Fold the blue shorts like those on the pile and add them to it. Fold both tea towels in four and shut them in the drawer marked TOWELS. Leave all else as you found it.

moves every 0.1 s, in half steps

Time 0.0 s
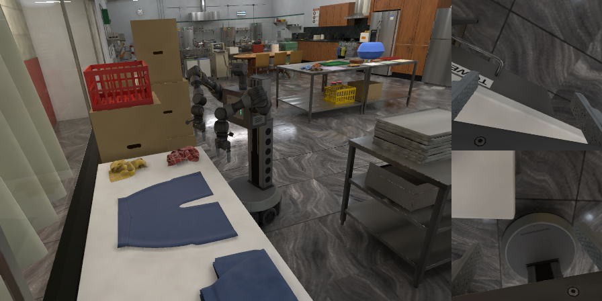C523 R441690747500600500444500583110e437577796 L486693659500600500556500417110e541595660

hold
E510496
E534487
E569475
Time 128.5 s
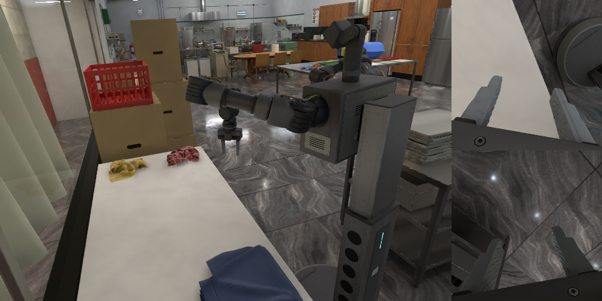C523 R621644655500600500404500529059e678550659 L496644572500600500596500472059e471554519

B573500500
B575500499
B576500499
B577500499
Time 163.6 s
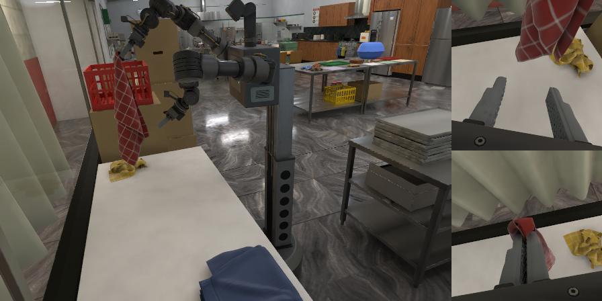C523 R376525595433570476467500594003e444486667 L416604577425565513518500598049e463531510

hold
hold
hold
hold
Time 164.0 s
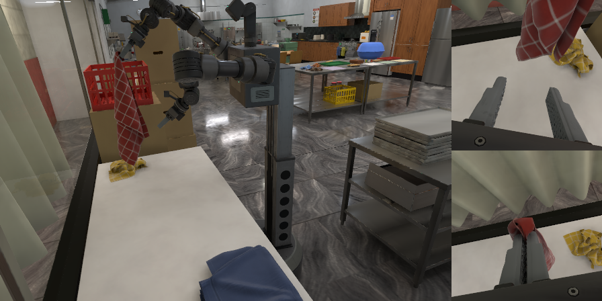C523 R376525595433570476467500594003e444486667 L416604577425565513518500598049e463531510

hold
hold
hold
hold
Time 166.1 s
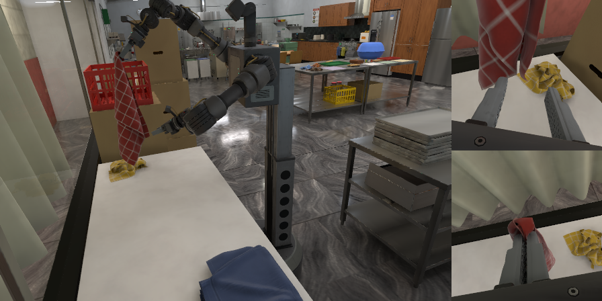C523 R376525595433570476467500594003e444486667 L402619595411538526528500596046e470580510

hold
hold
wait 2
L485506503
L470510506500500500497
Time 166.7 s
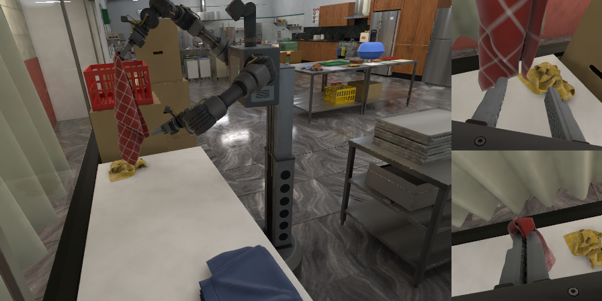C523 R376525595433570476467500594003e444486667 L400620595411538526528500596046e470580510

L464514509
L463514511500500500496
L467514510
L470512508
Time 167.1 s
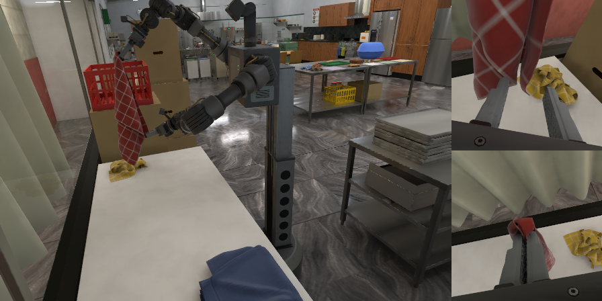C523 R376525595433570476467500594003e444486667 L393622597411538526528500596041e467580513

L474512509
L474510507
L480508506
L485506505
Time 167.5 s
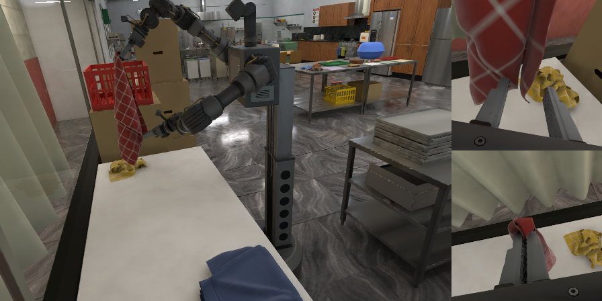C523 R376525595433570476467500594003e444486667 L388624599411538526528500596041e466581516

hold
hold
hold
L502500500500500500489
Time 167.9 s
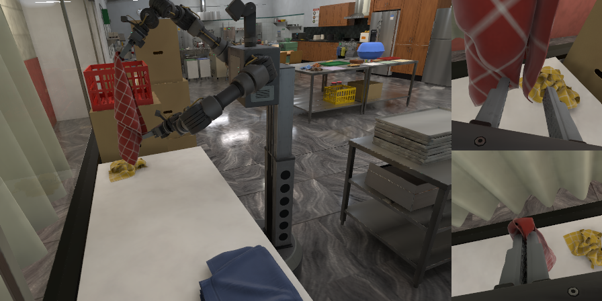C523 R376525595433570476467500594003e444486667 L388625599411538526528500596041e465581517

hold
L500500500
hold
L500498500500500500490
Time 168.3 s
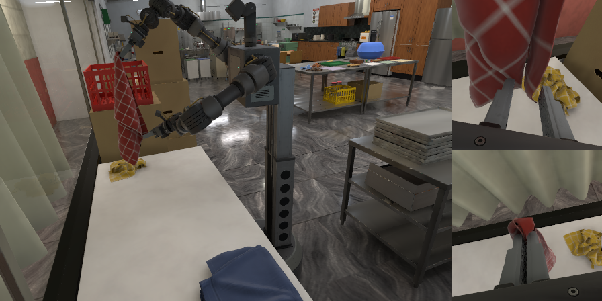C523 R376525595433570476467500594003e444486667 L388625599411538526528500596024e465581517

hold
hold
hold
hold
hold
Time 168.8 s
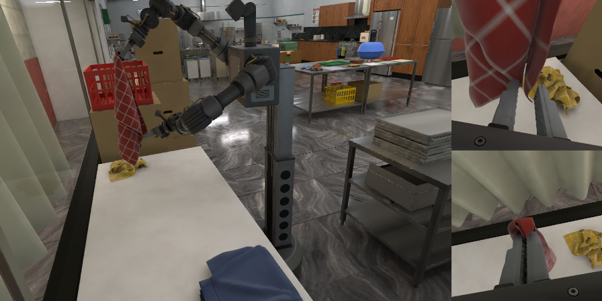C523 R376525595433570476467500594003e444486667 L388625599411538526528500596020e465581517

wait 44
L500500500500500500490
L500500500500500500490
L500500500500500500490
L500500500500500500491
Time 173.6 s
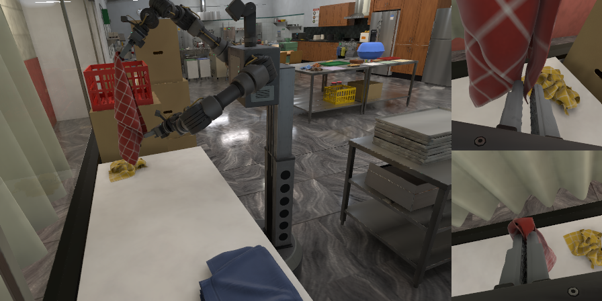C523 R376525595433570476467500594003e444486667 L388625599411538526528500596006e465581517

L500500500500500500495
hold
hold
hold
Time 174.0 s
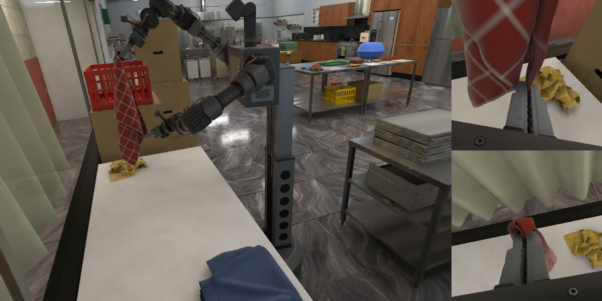C523 R376525595433570476467500594003e444486667 L388625599411538526528500596002e465581517

hold
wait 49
R505502505502488498500 L526494483497508493500
R510506510503478496500 L550488465495516487500e524450440
R513510515503470496500 L561484449491522482500
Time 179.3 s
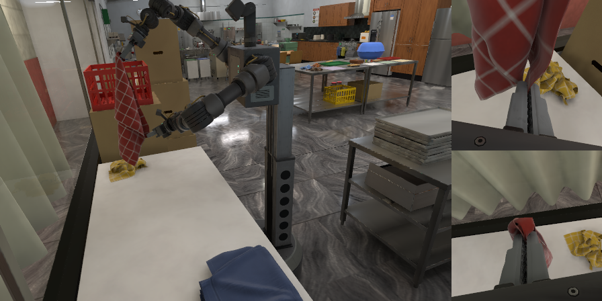C523 R377526596437572471458500591003e443486671 L393623595415543531534500594002e468577511

R516512511501470496500 L559484451491522482500
R513516515501468496500 L555484448492522480500
R512518513501468494500 L551482449492522480500
R507522514503468495500 L546482446491522482500
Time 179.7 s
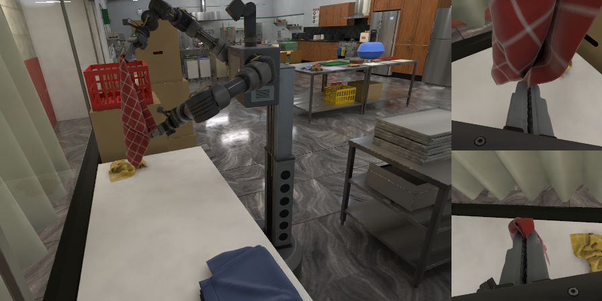C523 R380529599446574459440500580003e438488682 L404620585426555540547500588002e475564499

R508522512505470495500 L541480447491522484500
R508526512505468497500 L536476444491522486500
R508528512507468497500 L532474443490522488500
R505532513507468495500 L526474442490522488500e539444469
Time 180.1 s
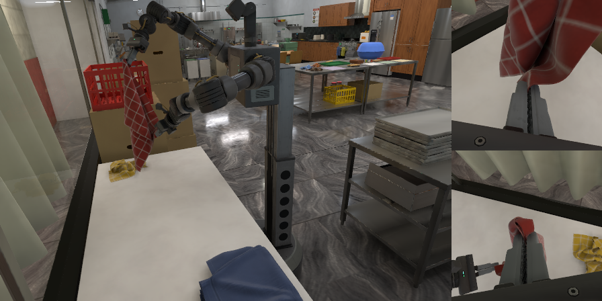C523 R381535601457577452424499565003e434491690 L410616574438563546560501580002e483554490

R503536515507468495500 L520472441490522488500e536444473
R501538515505468495500e487520524 L515470438490522490500
R501542516507468495500 L513470437490522490500
R503542515507466495500 L509468436490522490500
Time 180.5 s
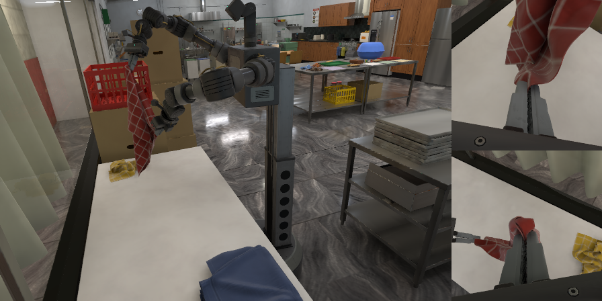C523 R381542604471580448412499547003e432495694 L413610562449570550571501570002e490544485

R505546513507466495500 L510472439490520488500
R505548513505468495500 L508470440488520487500
R504550511507468497500 L507472442488522487500
R506550511507468497500 L507474444490520490500
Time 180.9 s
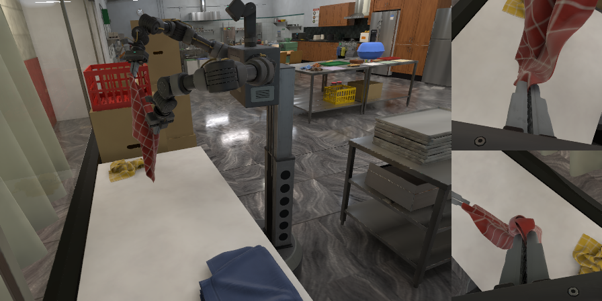C523 R382552606485583447404499527003e429500696 L415604550462578551580500559002e494537484

R508556512509468498500 L509474445489518492500
R509556508506468499500 L509474445489516494500
R509562508508468500500 L509474447487516493500
R509566508508468502500 L509478447487516493500
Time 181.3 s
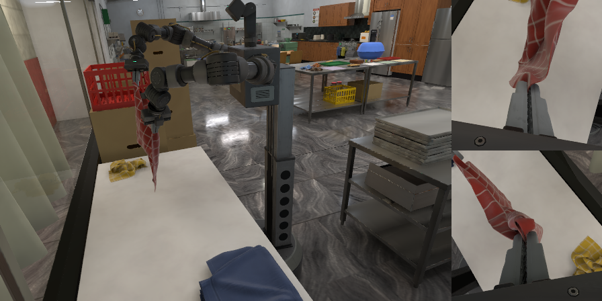C523 R384563608497586449400499505003e426505694 L417599539471583548586500550002e495531484

R508572510508468500500 L506476448487516493500
R506576509508468500500e491522484 L504478450489514494500
R507576507508470502500 L504478452487514493500
R507574507508472502500 L503482456489514494500
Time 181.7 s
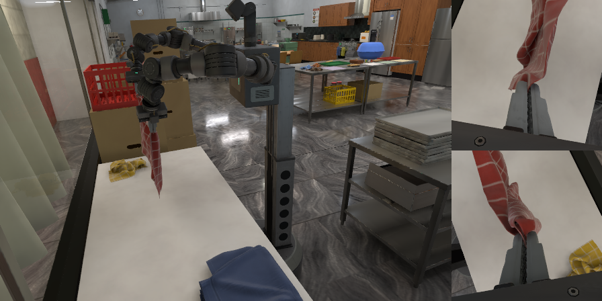C523 R385578609507589454401499484003e424510691 L417595529480587544591500541002e494526486

R509566506508474502500 L504482460489512496500
R505556505506478501500 L502486468493510496500
R505546505504482501500 L501488474493508496500
R503536505504488501500 L502492482495506497500
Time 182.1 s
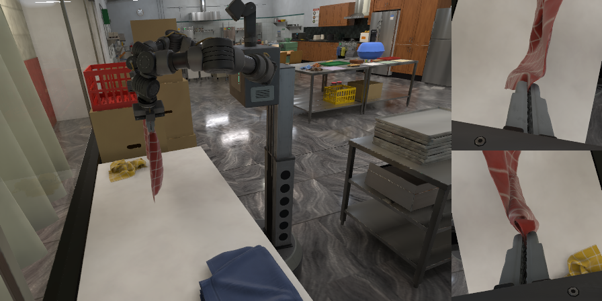C523 R386589610513590459405499470003e422515686 L418592523485590541594500535002e492521488

R504526503502492500500 L500492488496506497500
R502514502
R502506502500498500500 L500498498
hold
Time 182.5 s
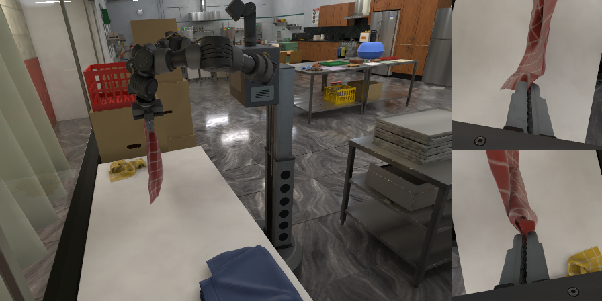C523 R386592611514591460406499467003e422516686 L418592522486591540594499533002e490520489

hold
hold
L500500500
hold
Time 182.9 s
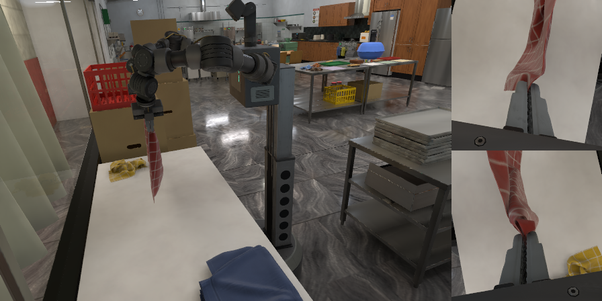C523 R386592610514591460406499467003e422516685 L418592522486591540594499533002e490520489

hold
hold
hold
hold
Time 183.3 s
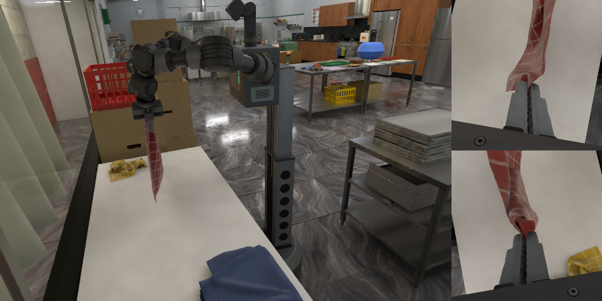C523 R386592610514591460406499467003e422516685 L418592522486591540594499533002e490520489

hold
hold
hold
hold
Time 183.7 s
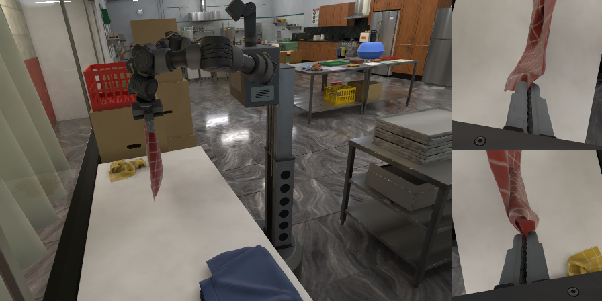C523 R386592610514591460406499467003e422516685 L418592522486591540594499533002e490520489

hold
hold
hold
hold
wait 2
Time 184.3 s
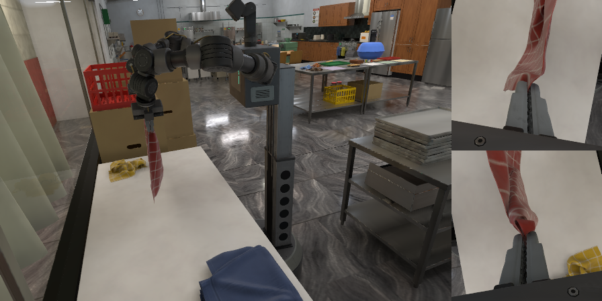C523 R386592610514591460406499467003e422516685 L418592522486591540594499533002e490520489

hold
hold
hold
hold
R504498501 L504498501
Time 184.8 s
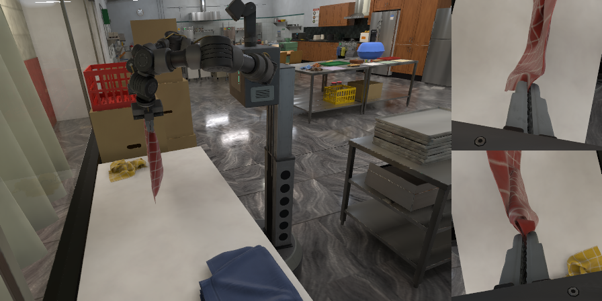C523 R386592610514591460406499467003e422516685 L418592522486591540594499533002e490520489

R523498509 L523498507498500500500e523496488
R545496519502500500500 L546496515e541494480
R560494528 L563494521
R564492529 L567492522498500500500
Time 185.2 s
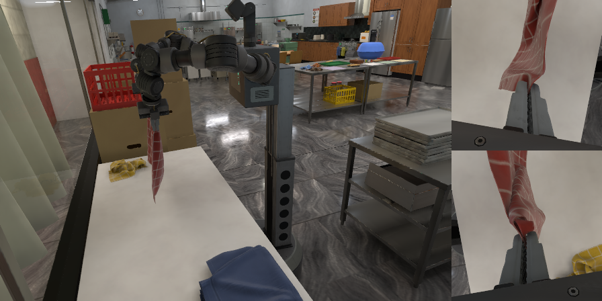C523 R393591613513591461406499467003e422515692 L425592524486591539594500534002e496520486

R564494527 L565494519
R560496526502498498500e505486544 L562496518
R558496524e508484540 L560496518
R558496524502500500500 L562496518498500500500
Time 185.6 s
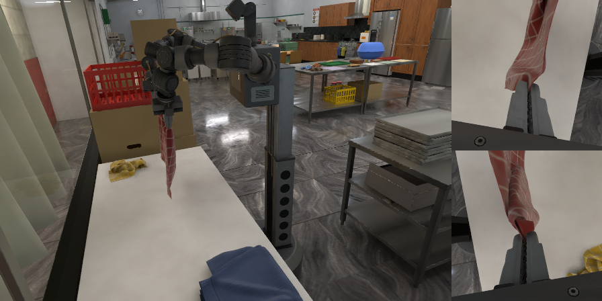C523 R405590618514591461406500466003e423512702 L437590528486591539594500534002e506521481

R560496526502500500500 L564496519
R562494529502500500500 L563494521
R562496529 L563494521498500498500
R560496526 L561496520
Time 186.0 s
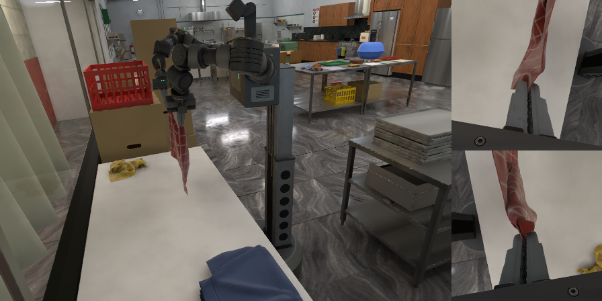C523 R417590624513592462406499467003e425511709 L449590531486592537594500534002e515523478

R558496524502500500500 L561496520
R558496526e511484525 L562496518e542504492
R560496524 L562494518e542502492
R560496526502500498500 L564494519498502498500e536504493
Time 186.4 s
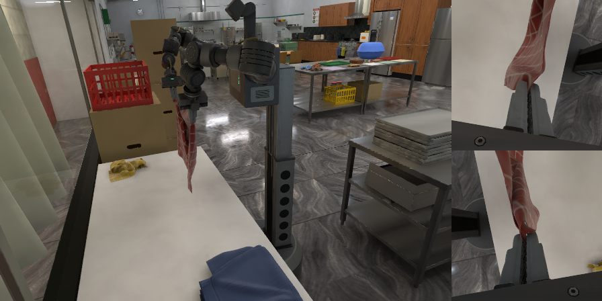C523 R428589628512592463406499467003e427509715 L461589535487592537594500534002e523524476

R556496524 L560496518
R547496522 L550496516498500500500
R539498518 L540498512
R532498515502498500500 L533498511
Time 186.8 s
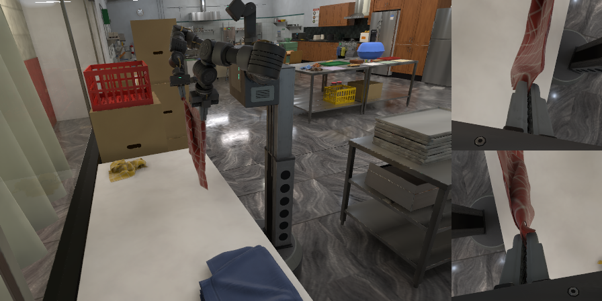C523 R438588633512592464406500467003e428508718 L471588538487593535594501534002e529526475

R525498509 L525498507
R517498505 L517498505
R509498504 L510500502
L504500503
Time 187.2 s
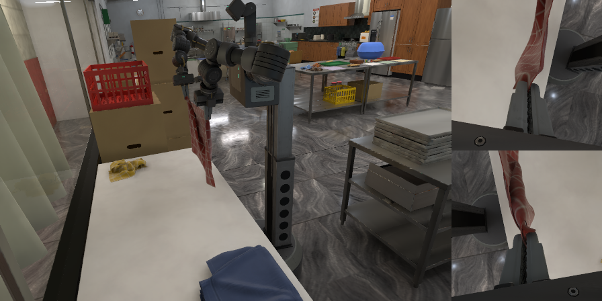C523 R442588634512593465406500467003e429507719 L475588539487593536594500534002e532527475

hold
hold
hold
R500502500 L500502500
